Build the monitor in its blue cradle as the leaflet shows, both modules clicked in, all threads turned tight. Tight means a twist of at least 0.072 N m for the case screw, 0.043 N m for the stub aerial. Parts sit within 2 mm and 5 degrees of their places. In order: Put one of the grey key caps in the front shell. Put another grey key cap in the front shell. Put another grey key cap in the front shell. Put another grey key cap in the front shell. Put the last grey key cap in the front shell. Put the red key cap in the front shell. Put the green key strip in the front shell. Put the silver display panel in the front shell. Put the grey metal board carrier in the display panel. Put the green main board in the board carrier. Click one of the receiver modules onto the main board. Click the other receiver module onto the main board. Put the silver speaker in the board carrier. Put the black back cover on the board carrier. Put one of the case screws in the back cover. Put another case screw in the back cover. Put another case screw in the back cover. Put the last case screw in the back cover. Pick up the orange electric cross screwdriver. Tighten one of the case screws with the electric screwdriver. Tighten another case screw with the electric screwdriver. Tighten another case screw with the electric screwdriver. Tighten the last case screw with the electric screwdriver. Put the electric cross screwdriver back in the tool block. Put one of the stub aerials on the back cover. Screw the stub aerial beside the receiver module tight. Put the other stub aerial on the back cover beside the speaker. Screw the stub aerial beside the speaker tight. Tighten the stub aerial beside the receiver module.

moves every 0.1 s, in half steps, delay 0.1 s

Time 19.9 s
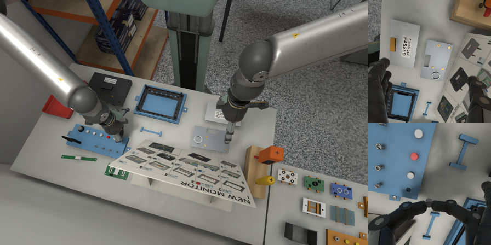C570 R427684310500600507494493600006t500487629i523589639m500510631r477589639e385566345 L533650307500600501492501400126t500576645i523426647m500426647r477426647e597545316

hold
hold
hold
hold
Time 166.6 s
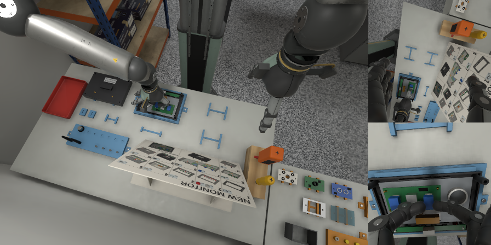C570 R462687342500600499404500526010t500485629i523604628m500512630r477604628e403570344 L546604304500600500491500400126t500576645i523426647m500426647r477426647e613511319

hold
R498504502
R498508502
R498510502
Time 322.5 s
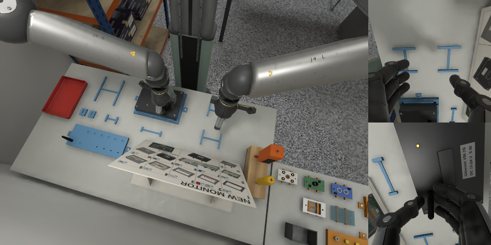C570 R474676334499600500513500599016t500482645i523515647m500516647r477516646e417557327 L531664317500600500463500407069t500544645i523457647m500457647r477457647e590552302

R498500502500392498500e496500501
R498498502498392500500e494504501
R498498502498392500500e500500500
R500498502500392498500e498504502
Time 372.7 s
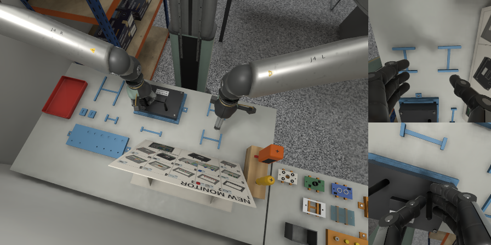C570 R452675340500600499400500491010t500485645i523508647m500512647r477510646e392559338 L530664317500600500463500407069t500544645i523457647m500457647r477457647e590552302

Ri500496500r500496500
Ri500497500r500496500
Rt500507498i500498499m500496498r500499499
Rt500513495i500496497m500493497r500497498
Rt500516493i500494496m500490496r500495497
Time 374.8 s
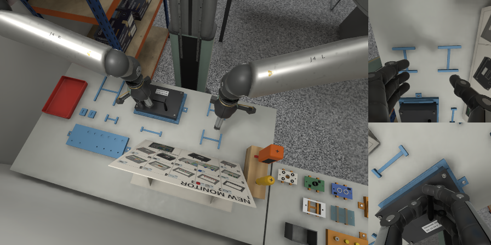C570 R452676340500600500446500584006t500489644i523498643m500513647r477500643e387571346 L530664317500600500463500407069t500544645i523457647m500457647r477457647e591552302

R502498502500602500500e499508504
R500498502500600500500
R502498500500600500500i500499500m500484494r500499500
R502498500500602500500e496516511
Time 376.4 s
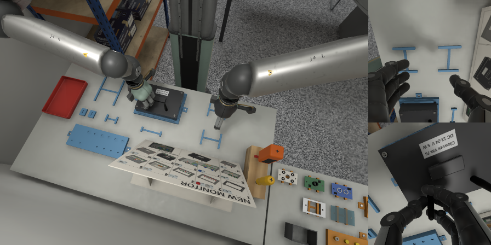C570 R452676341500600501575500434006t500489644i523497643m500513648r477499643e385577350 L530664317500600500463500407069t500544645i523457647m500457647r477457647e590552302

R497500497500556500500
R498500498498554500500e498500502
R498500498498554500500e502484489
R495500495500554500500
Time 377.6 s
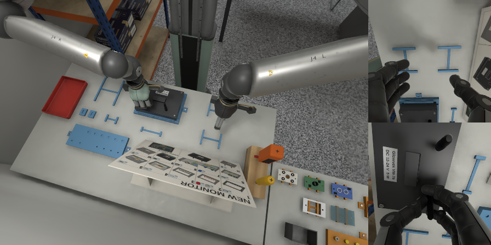C570 R453676340501600500497500400006t500488644i523497643m500512647r477499643e385579352 L531664317500600500463500407069t500544645i523457647m500457647r477457647e590552302

Rt500503499m500496499
Rt500499500m500501500
Ri500501500r500501500
Rt500501499i500502500m500502500r500502500
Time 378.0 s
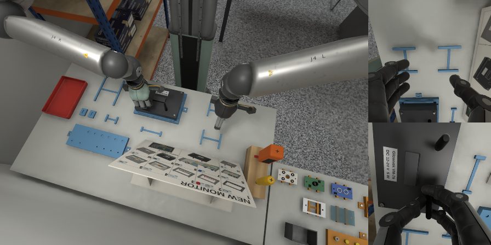C570 R452676340500600500497500400010t500484645i523497643m500512647r477499643e385579352 L530664317500600500463500407069t500544645i523457647m500457647r477457647e590552302

Rt500501499m500502500
Rt500499499i500504500m500504500r500504500
Rt500495499i500511501m500506499r500511501
Rt500494499i500516502m500503499r500513502
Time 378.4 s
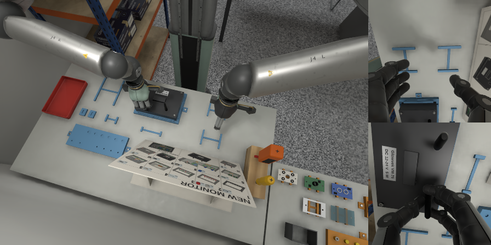C570 R452676340500600500497500400018t500481645i523504643m500517647r477507644e385579352 L530664317500600500463500407069t500544645i523457647m500457647r477457647e590552302

R498498502i500514503r500512503
Rt500498500
R498490502t500501500i500505501
R500480502t500503501i500503501r500502501
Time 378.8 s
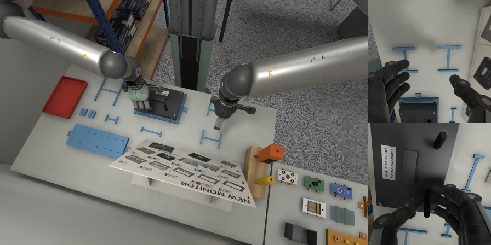C570 R452674340500600500497500400021t500479644i523516646m500517646r477516646e384578352 L530664317500600500463500407069t500544645i523457647m500457647r477457647e590552302

R500462502e499462478
R500444502e502434465
R498436502e503428467
R499436504e502432473
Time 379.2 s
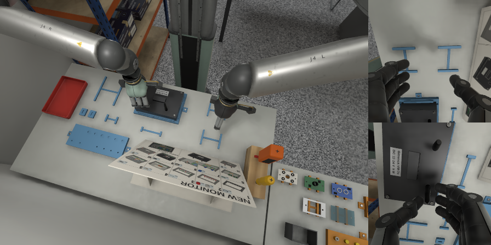C570 R452664340500600500497500400019t500481645i523517647m500517646r477516647e384567346 L530664317500600500463500407069t500544645i523457647m500457647r477457647e590552302

R499436504e496462491
R498440502e487518517
R498466502e487540523
R497490503
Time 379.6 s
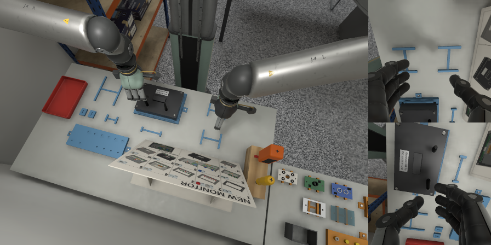C570 R452653340501600500497500400018t500481645i523517647m500517646r477516647e382566347 L530664317500600500463500407069t500544645i523457647m500457647r477457647e591552302

hold
hold
hold
hold
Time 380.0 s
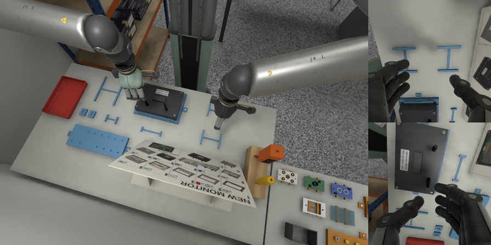C570 R452653340500600500497500400018t500481645i523517647m500517646r477516647e382566348 L530664317500600500463500407069t500544645i523457647m500457647r477457647e591552302

R501498504
hold
R500498502
hold
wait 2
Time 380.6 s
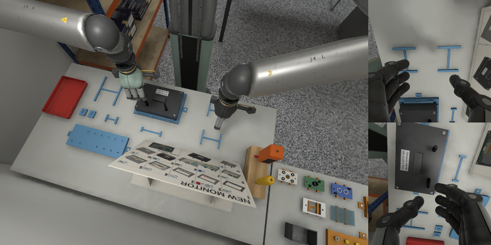C570 R452653340500600500497500400018t500481645i523517647m500517646r477516647e383566347 L530664317500600500463500407069t500544645i523457647m500457647r477457647e591552302

R503504503500470500500e505474487
R503510505500440500500e508446474
R501514504500430500500e514438470
R498514502500430500500e511464483
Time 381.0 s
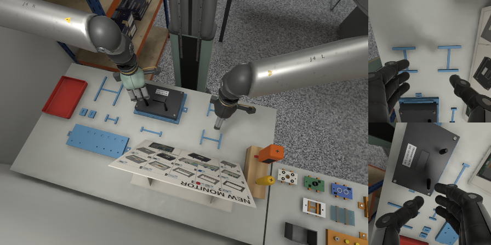C570 R452655340500600500532500405018t500481645i523517647m500517646r477516647e385558343 L530664317500600500463500407069t500544645i523457647m500457647r477457647e590552302

R498514502500430500500e505488493
R499514504500430498500e502500500
R498514502498428498500e502502500
R498514502498432500500e505502497
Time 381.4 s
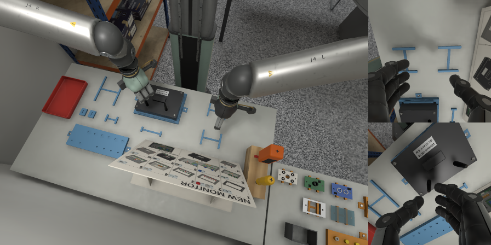C570 R452658340500600500576500435018t500481645i523517647m500517646r477516647e386556342 L530664317500600500463500407069t500544645i523457647m500457647r477457647e591552302

R500522502500440500500e507506496
R500532502500450500500e506518501
R500544502500472500500e500536508
R498554502
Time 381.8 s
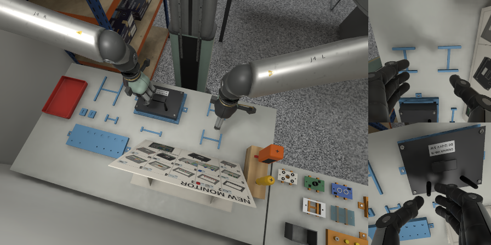C570 R452665340500600501594500466018t500481645i523517647m500517646r477516647e387561342 L530664317500600500463500407069t500544645i523457647m500457647r477457647e591552302

R498554502
R498546502
R500528502
hold
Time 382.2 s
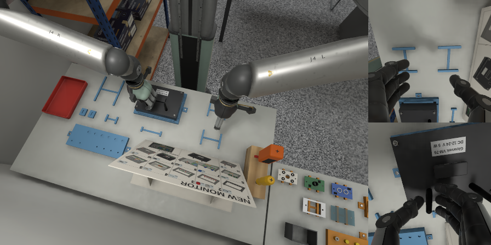C570 R452675340500600501594501466018t500481645i523517647m500517646r477516647e388567343 L530664317500600500463500407069t500544645i523457647m500457647r477457647e591552302

hold
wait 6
Rt500504500i500497500m500497500r500496500
Rt500506500i500495500m500495500r500495500
Ri500495500r500494500
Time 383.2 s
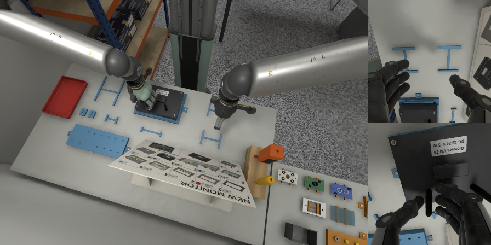C570 R452675340500600500594500466016t500483645i523516647m500516646r477515647e388567343 L530664317500600500463500407069t500544645i523457647m500457647r477457647e591552302

Rt500506500i500495500m500495500r500494500
Rt500500499i500495500m500495500r500494500
Ri500495500m500498500r500494500
R500500500i500495500m500500499
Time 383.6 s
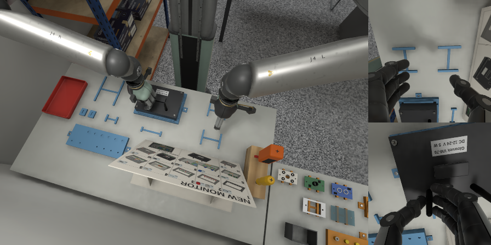C570 R452675340500600500594500466009t500485645i523510647m500512647r477508647e388567343 L530664317500600500463500407069t500544645i523457647m500457647r477457647e591552302

Rt500502499i500500499m500498499r500499499
Rt500507498i500499499m500496499r500498499
Rt500509497i500498499m500495499r500497498
R498498502500484500500
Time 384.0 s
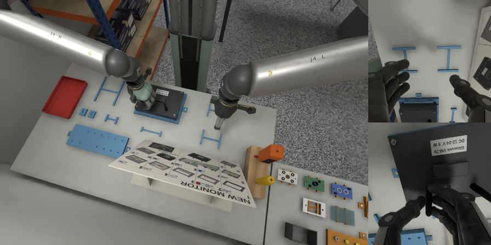C570 R452676340500600501595500468007t500487644i523506646m500511647r477503646e388567343 L530664317500600500463500407069t500544645i523457647m500457647r477457647e591552302

R500498502500456498500m500495498
R500498502500450498500m500493498
R500498502498468500500t500507497i500499499
R500498502498486500500t500507497m500492497
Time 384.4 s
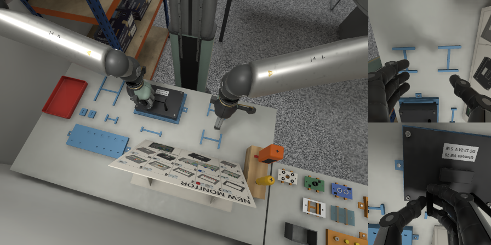C570 R452676340500600500600500495007t500487644i523505645m500512647r477502645e388566343 L530664317500600500463500407069t500544645i523457647m500457647r477457647e591552302

R500498502500500500500t500508497r500499499
R500498502500522500500i500499500e500500500
R500498502500550500500r500499500
R500498502500564500500m500492497r500499500
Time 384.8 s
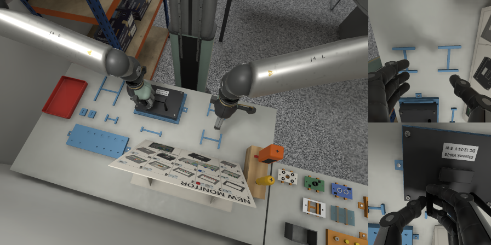C570 R452675340500600500596500471006t500487644i523504645m500511647r477502644e388567343 L530664317500600500463500407069t500544645i523457647m500457647r477457647e591552302

R500498502500562500500t500509497m500491497
R500498502500556500500t500510495i500499499m500491496r500498499e495510507
R500498502500554500500t500512495i500498499m500490496r500498499
R502498502500554500500t500514494i500497499m500489496r500497499
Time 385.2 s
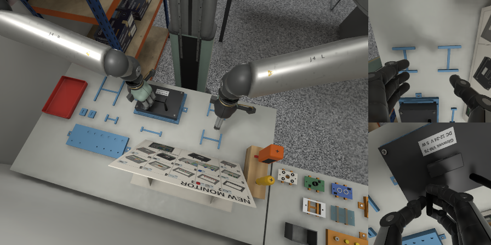C570 R452676340500600500578500438006t500488644i523503644m500511647r477500644e387570345 L530664317500600500463500407069t500544645i523457647m500457647r477457647e591552302

R502498502500554500500m500489495
R502498502500556500500m500488495e501508504
R504498499500554500500
R504498499500554500500
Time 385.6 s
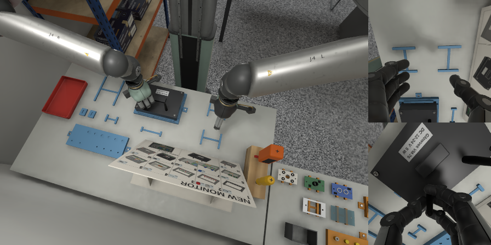C570 R452676340500600500546500411006t500488644i523501644m500511647r477498643e386572347 L530664317500600500463500407069t500544645i523457647m500457647r477457647e591552302

R504498499500556500500
R503498497500556500500
R503498497500556500500
R503498497498544500500e500504502
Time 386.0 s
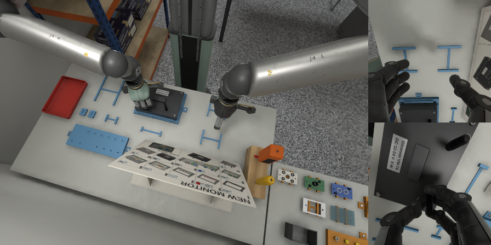C570 R452676341500600501502501400006t500488645i523500644m500511647r477498643e385575349 L530664317500600500463500407069t500544645i523457647m500457647r477457647e590552302

R503498497498520500500
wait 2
Rt500510496m500491497
Rt500504499m500497499
Rt500499500m500501500
Ri500501500r500501500
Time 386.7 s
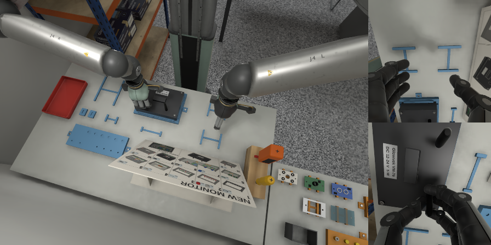C570 R452675341500600500497500400007t500487645i523500644m500512647r477498643e385575349 L530664317500600500463500407069t500544645i523457647m500457647r477457647e590552302

Rt500500499i500502500m500501500r500502500
Rt500500499m500501500
Rt500499499i500504500m500503500r500504500
Rt500495499i500510501m500506499r500510501
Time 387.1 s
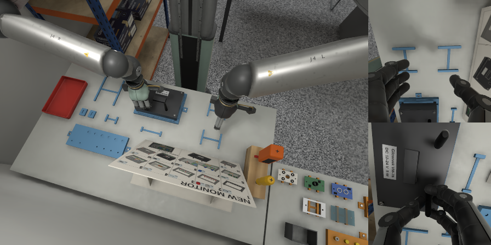C570 R452675340500600500497500400011t500484645i523502644m500513647r477499643e386575349 L530664317500600500463500407069t500544645i523457647m500457647r477457647e590552302

Rt500495499i500512502m500504499r500514502
Rt500495500i500510503m500502500r500513503
Rt500498500i500507502r500509502
R498492502t500501500
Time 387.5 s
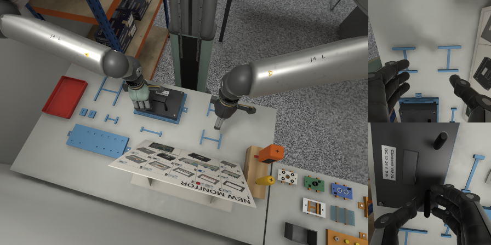C570 R452675340500600500497500400021t500479644i523515646m500517647r477514646e386575349 L530664317500600500463500407069t500544645i523457647m500457647r477457647e591552302

R498480502t500503500
R500460502r500501501
R500444502
R498438502e496454482
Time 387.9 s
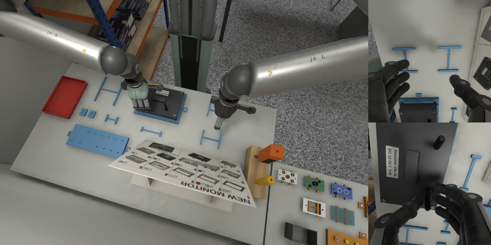C570 R452669340500600500497500400018t500481644i523516646m500517647r477516646e385571348 L530664317500600500463500407069t500544645i523457647m500457647r477457647e590552302

R498436502e498446480
R500438502e494472493
R500440502e488508511
R497466503e491516512
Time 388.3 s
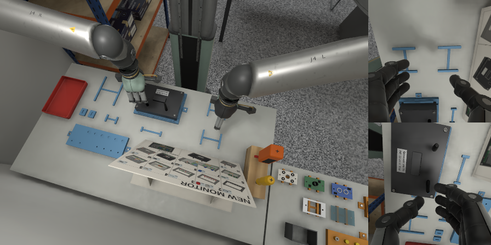C570 R452655340500600500497500400018t500482644i523516646m500517647r477517647e383566347 L530664317500600500463500407069t500544645i523457647m500457647r477457647e591552302

R497490503e493506506
hold
hold
hold
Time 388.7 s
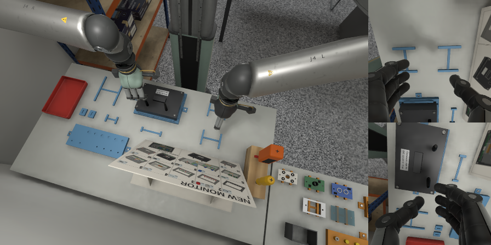C570 R452653340500600500497500400018t500482644i523516646m500517647r477517647e383566347 L530664317500600500463500407069t500544645i523457647m500457647r477457647e591552302

hold
R503502503500468500500e505470485
R503508503500438500500e510446473
R500510502500428500500e512440473
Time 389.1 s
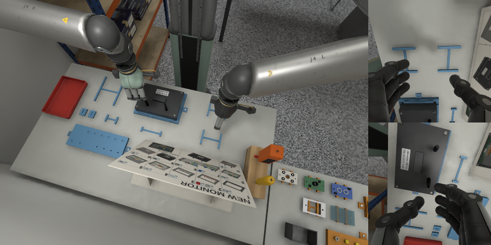C570 R452653340500600500514500401018t500482644i523516646m500517647r477517647e384560344 L530664317500600500463500407069t500544645i523457647m500457647r477457647e591552302

R498510502500430500500e509462484
R498510502500428500500e505486493
R499512504500428498500e502498500
R498512502500430498500e502498500
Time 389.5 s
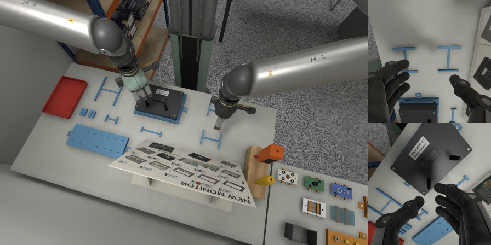C570 R452656340500600500564501423018t500482644i523516646m500517647r477517647e386555342 L530664317500600500463500407069t500544645i523457647m500457647r477457647e591552302

R498510502500428500500e503494495
R500510502500428500500
R500512502498430500500
R500518502498434498500
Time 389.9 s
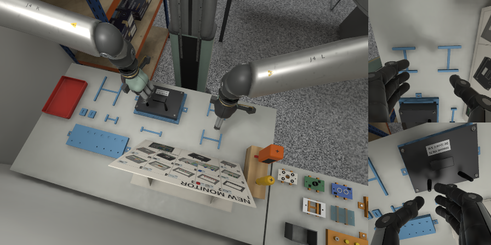C570 R452659340500600501594501467018t500482644i523516646m500517647r477517647e387555341 L530664317500600500463500407069t500544645i523457647m500457647r477457647e591552302

R499528504500442500500e499522504
R499542504500466500500e501534506
R500554502e505536505
R498558502
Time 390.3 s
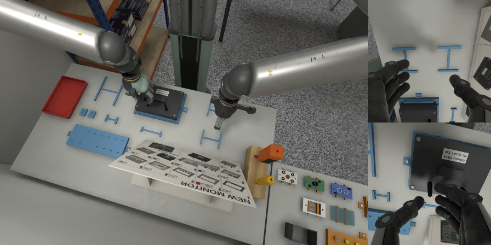C570 R452667340500600500600500501018t500482644i523516646m500517647r477517647e388561341 L530664317500600500463500407069t500544645i523457647m500457647r477457647e591552302

R500550502
R500530502
hold
hold
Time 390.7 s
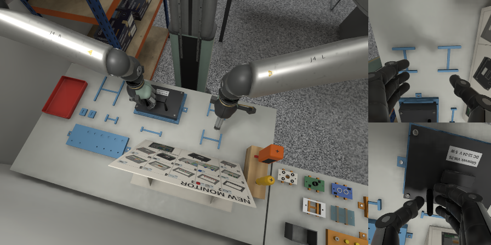C570 R452676340500600500600500501018t500482644i523516646m500517647r477517647e389566342 L530664317500600500463500407069t500544645i523457647m500457647r477457647e591552302

hold
Rt500502501i500497500m500496500r500496500
Rt500504501i500495500m500495500r500494500
Rt500504500m500495500
Rt500505500i500495500m500495500r500494500
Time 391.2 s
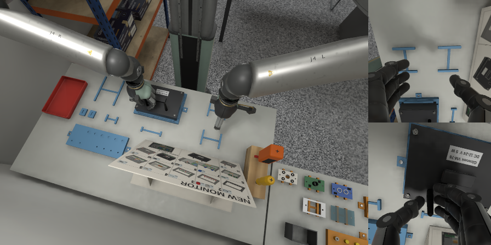C570 R452675340500600500600500501012t500484645i523513646m500514647r477513647e389566342 L530664317500600500463500407069t500544645i523457647m500457647r477457647e591552302

Rt500506500i500495500m500499500r500494500
Ri500495500m500500499r500494500
Rt500500499i500495500
Rt500502499i500500499m500497499r500499499
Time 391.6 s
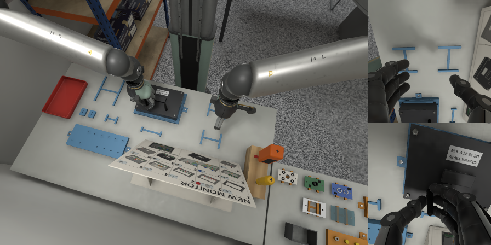C570 R452675340500600500600500501009t500488646i523508647m500514647r477506647e389566342 L530664317500600500463500407069t500544645i523457647m500457647r477457647e591552302

Rt500508497i500498499m500493498r500497498
Rt500514494i500496498m500491497r500495497
Rt500517492i500494497m500489496r500493497
Rt500515493
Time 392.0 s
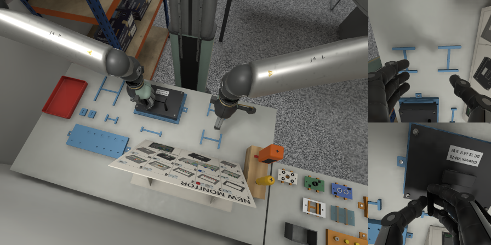C570 R452676340500600500600500501006t500489645i523504645m500513647r477502645e389566342 L530664317500600500463500407069t500544645i523457647m500457647r477457647e591552302

R503498503500484500500
R503498503500456500500i500499500m500488496
R503498503500450500500
R503498503500466500500
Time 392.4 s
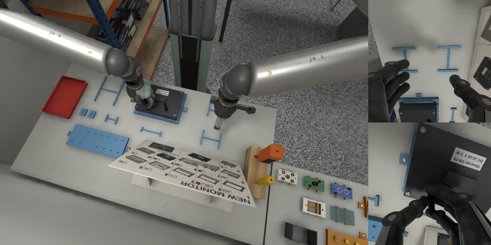C570 R452676340500600500598500521006t500491644i523501643m500514647r477498643e389565341 L530664317500600500463500407069t500544645i523457647m500457647r477457647e591552302

R500498502500486500500m500487495
R500498502500500500500
R500498502500524500500
R500498502500556500500e497510507
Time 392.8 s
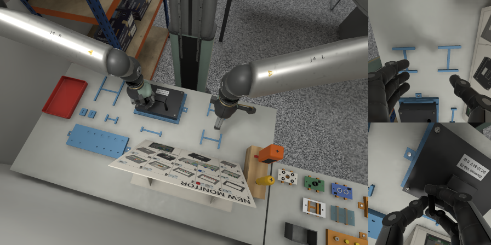C570 R452676340500600501596500527006t500491644i523501643m500514647r477498643e389565342 L530664317500600500463500407069t500544645i523457647m500457647r477457647e591552302

R502498502500576500500
R502498502500582500500
R502498502498578500500i500499500e494518512
R504498501498566500500
